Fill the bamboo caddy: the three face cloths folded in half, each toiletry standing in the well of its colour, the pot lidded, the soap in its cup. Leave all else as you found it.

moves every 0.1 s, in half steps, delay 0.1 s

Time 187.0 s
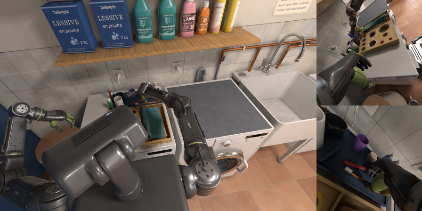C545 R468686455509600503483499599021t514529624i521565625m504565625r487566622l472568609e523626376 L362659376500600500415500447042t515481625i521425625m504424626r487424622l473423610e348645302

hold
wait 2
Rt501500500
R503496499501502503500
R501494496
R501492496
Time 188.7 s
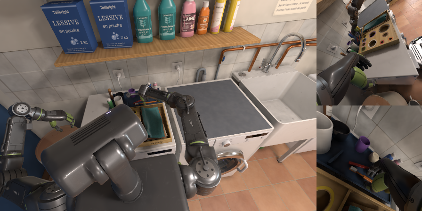C545 R466687451502600503485497599021t515529624i521565625m504565625r487566622l472568609e527625376 L362659377500600500415500447042t515481625i521425625m504424626r487424622l473423610e348644302

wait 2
R503498499
hold
Rt500501500r500499500l500499500
Rt501505499i500498500m500499500
R503500497t501500500i500501500m500499500r500498500l500498500
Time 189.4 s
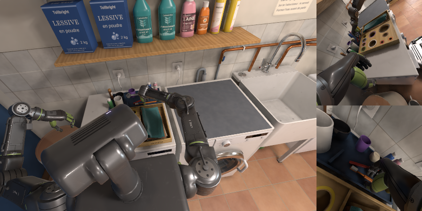C545 R466688451502600503485497599019t515530624i521564625m504565625r487565622l472567609e527626376 L362659377500600500415500447042t515481625i521425625m504424626r487424622l473423610e348644302

R503502499t501504499i500498499m500498499r500499500l500499500
Rt500498500i500501500m500499500
R503502497t500503500i500498500m500499500
Rt500507498i500496499m500498499
Rt501511497i500493499m500497499
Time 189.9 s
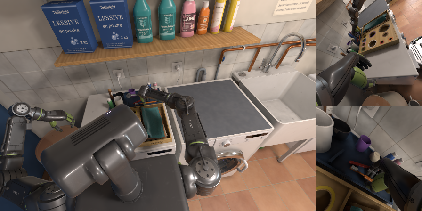C545 R466688451502600503484497599015t515533624i521562625m504563625r487564622l472566609e527626376 L362659376500600500415500447042t515481625i521425625m504424626r487424622l473423610e348644302

Rt499497501i500501501m500500501
Rt499493502m500502501
Rt499492502m500499501r500497500l500497500
Rt500495501m500495500r500495500l500495500
Rr500494500l500495500
